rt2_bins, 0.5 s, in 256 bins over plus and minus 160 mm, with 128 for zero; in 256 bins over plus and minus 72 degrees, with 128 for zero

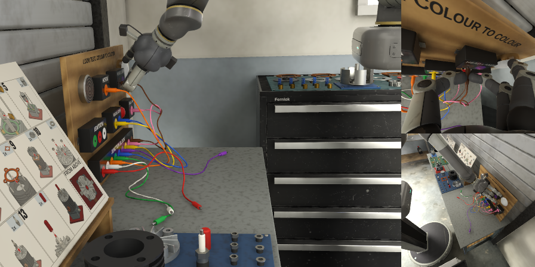R 751 -30 251, 69 -30 -65, 3 -89 45, 2, tips 0 -14 159, 30 95 176, 0 11 162, -30 95 176. Base. Camera 275 1131 411, 22 -94 -24, -97 -22 -3

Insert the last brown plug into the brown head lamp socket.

0 130 127 129 128 128 128 255 128 128 128 128 128 128 128 128 128 128 128 128 128 128 128
